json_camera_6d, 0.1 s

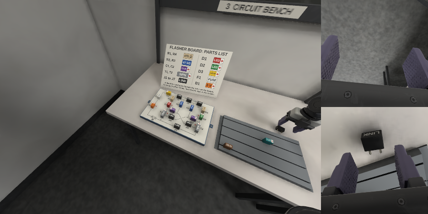R 686 100 574, 0 62 78, 75 52 -41, 55. L -564 127 268, 0 62 79, 43 -71 56, 94. Base. Head -25 52. Camera 553, 0 -62 -79
{"right": {"position": [0.686, 0.100, 0.574], "rotation": [0.664, -0.588, 0.462, 0.748, 0.520, -0.413], "gripper": 0.055}, "left": {"position": [-0.564, 0.127, 0.268], "rotation": [-0.905, -0.338, 0.260, 0.426, -0.712, 0.558], "gripper": 0.094}, "base": [0.000, 0.000, 0.000], "head": [-0.435, 0.906]}

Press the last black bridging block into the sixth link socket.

{"right": {"position": [0.687, 0.101, 0.576], "rotation": [0.664, -0.588, 0.462, 0.748, 0.520, -0.413], "gripper": 0.055}, "left": {"position": [-0.564, 0.127, 0.268], "rotation": [-0.905, -0.338, 0.260, 0.426, -0.712, 0.557], "gripper": 0.094}, "base": [0.000, 0.000, 0.000], "head": [-0.435, 0.906]}
